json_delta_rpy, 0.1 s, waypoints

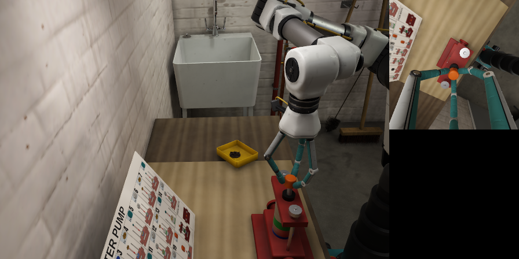R 382 164 257, 0 0 -100, -100 -2 0, 22, tips 0 -19 199, 15 9 199, -14 7 200. Camera 560 731 788, 7 -83 -56, -100 -5 -5

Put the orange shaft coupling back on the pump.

{"arm": {"position": {"x": -0.4, "y": 0.5, "z": -0.8}, "rotation": {"roll": -0.3, "pitch": -0.2, "yaw": -0.5}, "grip": 0.04, "thumb": {"thumb_x": 0.0, "thumb_y": 7.4, "thumb_z": -1.8}, "index": {"index_x": -11.2, "index_y": -6.1, "index_z": -3.9}, "middle": {"middle_x": 12.2, "middle_y": -6.7, "middle_z": -4.5}}}
